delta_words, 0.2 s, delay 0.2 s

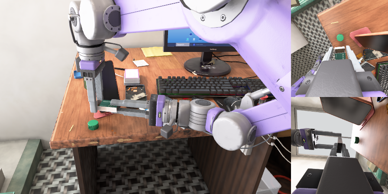R -80 352 567, -99 0 15, 0 100 0, 14. L -132 346 574, 0 100 1, 15 -1 99, 44. Camera 437, 1 49 87, 100 -1 0

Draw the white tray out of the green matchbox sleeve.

R right 0 tipaway 0 close 3 L right 0 tipaway 0 close 6
